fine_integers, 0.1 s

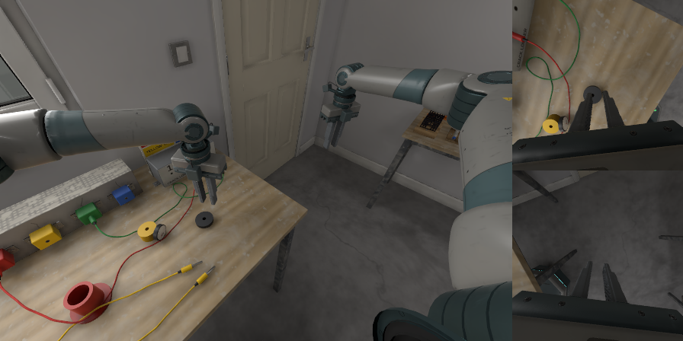R 675 -540 106, 0 0 -100, 0 -100 0, 24. L 567 -33 99, 1 0 -100, -54 -84 0, 24. Base. Camera 135 -31 592, 69 -25 -68, -34 -94 0
67471,-53979,10620,-31403,0,-72,2447,56710,-3320,9935,-30121,8897,-142,2428,0,0,0

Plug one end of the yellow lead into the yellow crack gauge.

67482,-53980,10640,-31406,-2,-74,2447,52714,-647,9745,-28973,12124,14,2428,-14,7,-1
